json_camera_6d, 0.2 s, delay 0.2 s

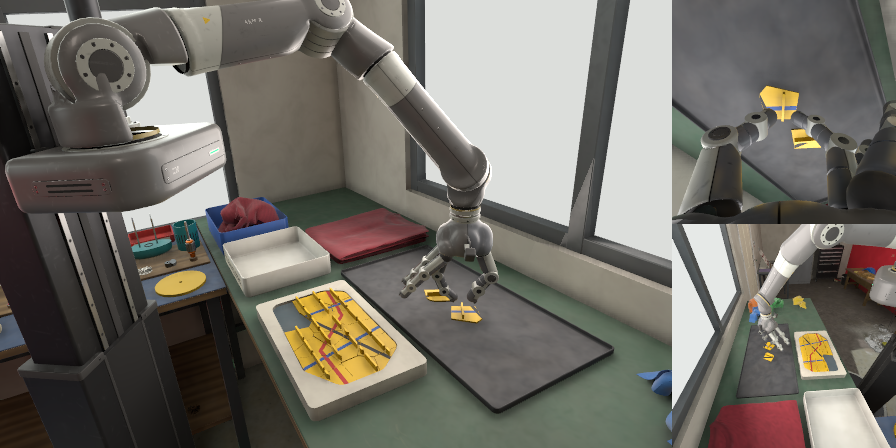R 279 151 925, 8 93 36, -97 0 23, 18, tips 0 -22 176, 30 125 157, 0 20 178, -30 122 159. Base. Camera 560, -8 -93 -36
{"arm": {"position": [0.279, 0.151, 0.925], "rotation": [-0.209, 0.373, -0.904, -0.974, -0.002, 0.225], "gripper": 0.018, "thumb": [0.000, -0.022, 0.176], "index": [0.030, 0.125, 0.157], "middle": [0.000, 0.020, 0.178], "ring": [-0.030, 0.122, 0.159]}, "base": [0.000, 0.000, 0.000]}

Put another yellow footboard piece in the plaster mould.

{"arm": {"position": [0.281, 0.179, 0.936], "rotation": [-0.209, 0.373, -0.904, -0.974, -0.001, 0.225], "gripper": 0.004, "thumb": [0.000, -0.013, 0.176], "index": [0.030, 0.124, 0.157], "middle": [0.000, 0.013, 0.178], "ring": [-0.030, 0.125, 0.156]}, "base": [0.000, 0.000, 0.000]}
